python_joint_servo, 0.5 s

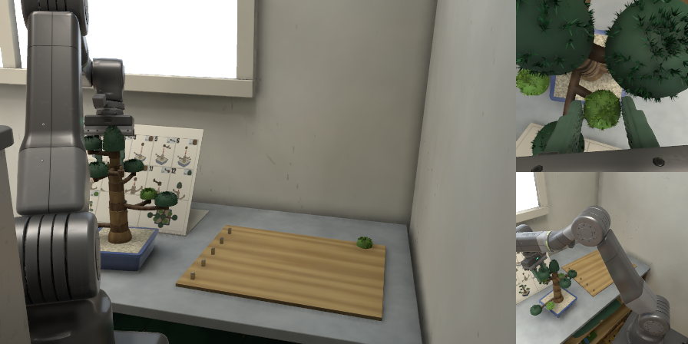R joints -18 46 59 3 93 7, 589 113 217, -32 -6 -95, -18 98 0, 39. Torso joints 465. Base. Camera -518 -308 555, 95 5 -29, 6 -100 2
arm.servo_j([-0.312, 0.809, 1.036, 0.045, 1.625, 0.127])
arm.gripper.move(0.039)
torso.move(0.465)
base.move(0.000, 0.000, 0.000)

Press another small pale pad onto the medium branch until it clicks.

arm.servo_j([-0.311, 0.826, 1.050, 0.045, 1.595, 0.125])
arm.gripper.move(0.031)
